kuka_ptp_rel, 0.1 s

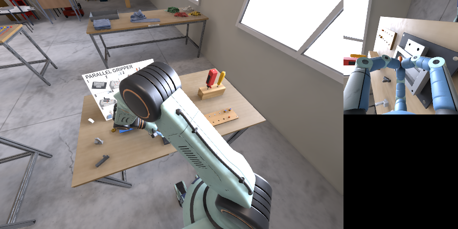R joints -37 42 101 -40 90 -12, 346 89 95, -16 -88 -45, 17 42 -89, 4, tips 0 -10 133, 9 5 133, -9 5 133. Torso joints 278. Base. Camera 41 186 658, 55 -19 -81, -32 -95 0

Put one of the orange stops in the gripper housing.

PTP_REL {A1 0.98, A2 -1.56, A3 0.91, A4 1.73, A5 -1.91, A6 1.18}
GRIP(0.2)
